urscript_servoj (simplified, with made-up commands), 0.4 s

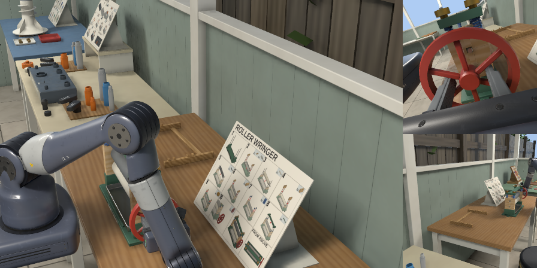R joints 49 71 83 44 106 17, 361 -121 124, 2 100 -6, 100 -2 0, 49. Torso joints 532. Base. Camera 14 -1270 898, 35 84 -41, 92 -39 -1
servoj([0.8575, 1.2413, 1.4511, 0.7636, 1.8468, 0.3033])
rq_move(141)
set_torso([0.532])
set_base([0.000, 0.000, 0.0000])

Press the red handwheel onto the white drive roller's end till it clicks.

servoj([0.8648, 1.3496, 1.3790, 0.7461, 1.8800, 0.2727])
rq_move(232)
set_base([0.000, 0.000, 0.0001])
